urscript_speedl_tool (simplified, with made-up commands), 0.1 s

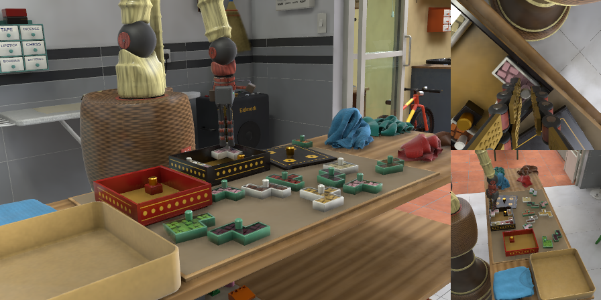R -7 313 1414, 1 99 12, 11 -12 99, 13. Base. Camera 398, -1 24 97, 100 4 0

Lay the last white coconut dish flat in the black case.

speedl(in_tool([0.002, 0.009, 0.026, 0.00, 0.00, 0.00]), a=5)
rq_move(255)
set_base([0.000, 0.000, 0.00])
